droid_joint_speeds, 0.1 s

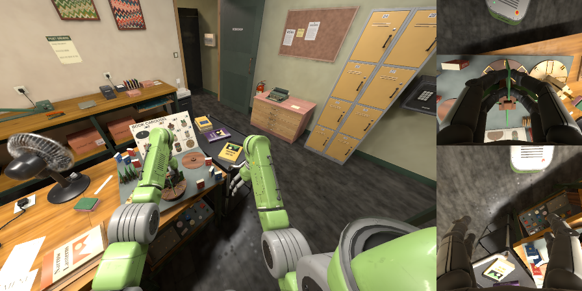R joints 7 -25 96 46 109 160 12, 471 -248 209, 0 0 -100, 0 100 0, 126, tips 18 -74 147, 18 74 147, -18 74 147, -18 -74 147. L joints -11 27 58 21 119 146 59, 600 106 196, -10 7 -99, -29 95 9, 0, tips 19 6 146, 18 -8 146, -18 -8 146, -18 7 146. Torso joints 843. Base. Head -14 40. Camera 120 -21 799, 74 -18 -65, -24 -97 0

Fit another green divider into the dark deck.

[0.00, 0.04, -0.03, -0.02, 0.01, -0.01, 0.00, 0.00, 0.000, 0.000, 0.000, 0.000, 0.000, 0.000, 0.000, 0.000, 0.000, 0.000, 0.000, 0.000, -0.02, 0.08, -0.19, 0.06, 0.08, -0.10, 0.10, 1.00, 0.000, 0.000, 0.000, 0.000, 0.000, 0.000, 0.000, 0.000, 0.000, 0.000, 0.000, 0.000, 0.000, 0.000, 0.000, 0.00, 0.00, 0.00]
